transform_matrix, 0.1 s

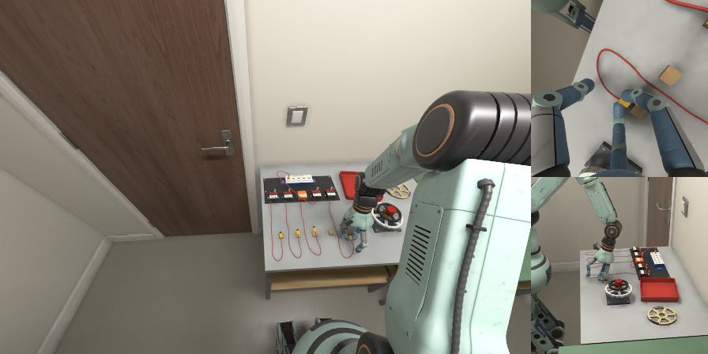R 319 -147 20, -30 0 -96, 96 1 -30, 33, tips 0 -49 147, 11 5 147, -11 5 147. Base. Camera 51 205 688, 68 -4 -74, -6 -100 0
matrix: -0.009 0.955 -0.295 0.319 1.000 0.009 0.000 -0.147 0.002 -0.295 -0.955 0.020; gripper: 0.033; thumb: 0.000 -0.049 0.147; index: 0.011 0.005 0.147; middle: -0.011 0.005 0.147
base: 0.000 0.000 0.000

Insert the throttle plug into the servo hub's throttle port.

matrix: 0.009 0.905 -0.425 0.318 1.000 -0.007 0.006 -0.147 0.002 -0.425 -0.905 0.021; gripper: 0.018; index: -0.001 0.005 0.142; middle: 0.000 0.004 0.142
